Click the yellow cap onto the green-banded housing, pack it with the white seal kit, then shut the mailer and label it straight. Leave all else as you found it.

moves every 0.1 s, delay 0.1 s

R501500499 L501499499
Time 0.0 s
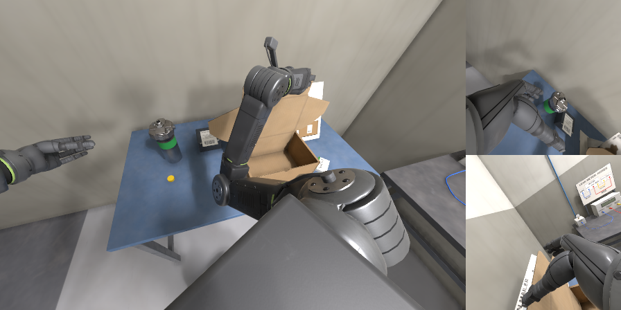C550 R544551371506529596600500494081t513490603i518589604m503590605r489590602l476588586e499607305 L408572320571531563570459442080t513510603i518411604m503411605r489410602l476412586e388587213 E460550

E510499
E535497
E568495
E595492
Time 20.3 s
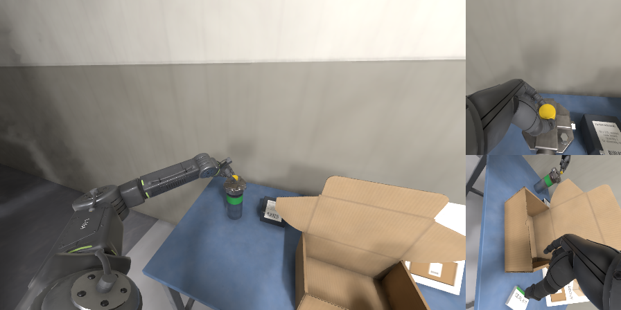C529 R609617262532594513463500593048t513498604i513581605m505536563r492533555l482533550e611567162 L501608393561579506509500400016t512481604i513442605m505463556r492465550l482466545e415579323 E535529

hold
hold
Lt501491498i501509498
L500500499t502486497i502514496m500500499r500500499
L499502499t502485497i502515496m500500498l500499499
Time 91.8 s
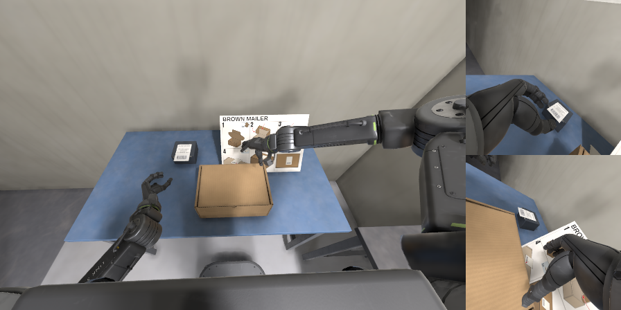C551 R519627348494600506428491569081t512490603i518589604m503590605r490590602l476588585e596547300 L437626323541538583590500456030t513482604i520440605m505440605r492467555l482467550e403612211 E498551

hold
hold
hold
hold
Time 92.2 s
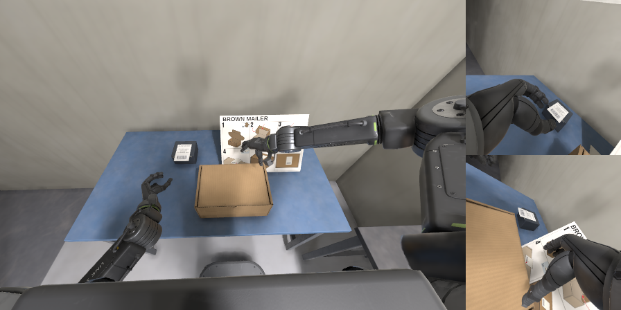C551 R519627348494600506428491569081t512490603i518589604m503590605r490590602l476588585e596547300 L437626323541537583590500456030t513482604i520440605m505440605r492467555l482467550e403612211 E498551

Rt502501500i500501499
Rt523515502i501505498m500505499r500502499
Rt545540494i502519490m500517496r499509496l498502499
Rt549564478i504526483m500526491r498516493l496504497
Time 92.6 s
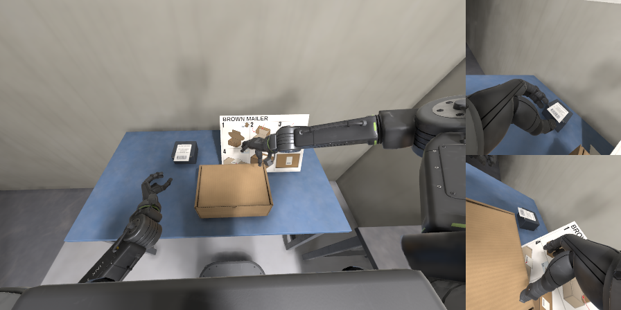C551 R519627348494600506428491569081t524496605i518590604m503592605r490591602l476588585e596547300 L437626323541537583590500456030t513482604i520440605m505440605r492467555l482467550e403612211 E498551

Rt524577462i504524482m500531484r496527483l493510492
Rt495564464m500520488r497520487l492513487
Ri501508492m500512490r498512490
Rt484516492m500506494r499507493l496507492
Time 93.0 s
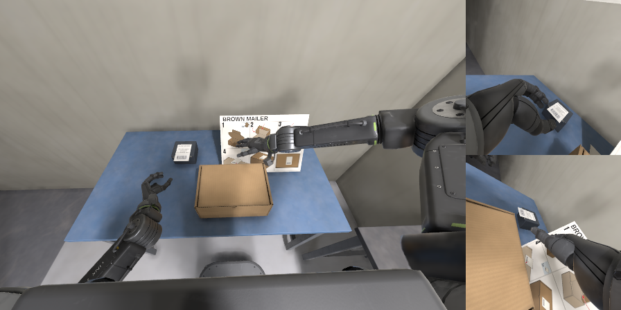C551 R519627348494600506428491569030t560577567i522614588m503624590r486617587l469598578e596547300 L437626323541537583590500456030t513482604i520440605m505440605r492467555l482467550e403612211 E498551

Rt491506498i500504495
Rt495503499l499502497 L500500501500501502500
Ri500502498 L500500506501502508500
Ri501504495 L499502513502504517500
